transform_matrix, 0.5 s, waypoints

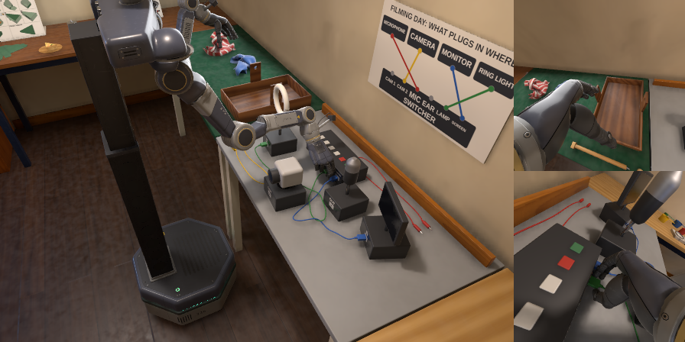R 592 -308 44, 19 0 -98, -3 -100 0, 23, tips 11 28 123, 23 64 125, 7 67 124, -10 43 55, -22 42 51. L 441 331 361, 24 -35 -91, -82 -57 0, 96, tips 15 12 123, 21 -106 124, 4 -106 125, -13 -107 122, -28 -104 102. Base. Camera -92 -1187 1011, 30 68 -67, 91 -41 -1
right matrix: 0.981 -0.029 0.190 0.592 -0.029 -1.000 -0.005 -0.308 0.190 -0.001 -0.982 0.044; gripper: 0.023; thumb: 0.011 0.028 0.123; index: 0.023 0.064 0.125; middle: 0.007 0.067 0.124; ring: -0.010 0.043 0.055; little: -0.022 0.042 0.051
left matrix: 0.517 -0.821 0.244 0.441 -0.744 -0.571 -0.346 0.331 0.423 -0.003 -0.906 0.361; gripper: 0.096; thumb: 0.015 0.012 0.123; index: 0.021 -0.106 0.124; middle: 0.004 -0.106 0.125; ring: -0.013 -0.107 0.122; little: -0.028 -0.104 0.102
base: 0.000 0.000 0.000

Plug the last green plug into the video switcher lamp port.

right matrix: 0.981 -0.035 0.193 0.595 -0.034 -0.999 -0.005 -0.308 0.193 -0.002 -0.981 0.043; gripper: 0.012; thumb: 0.015 0.033 0.124; index: 0.024 0.059 0.125; middle: 0.007 0.061 0.125; ring: -0.009 0.040 0.066; little: -0.021 0.039 0.060
left matrix: 0.517 -0.821 0.244 0.442 -0.745 -0.571 -0.345 0.330 0.422 -0.003 -0.906 0.360
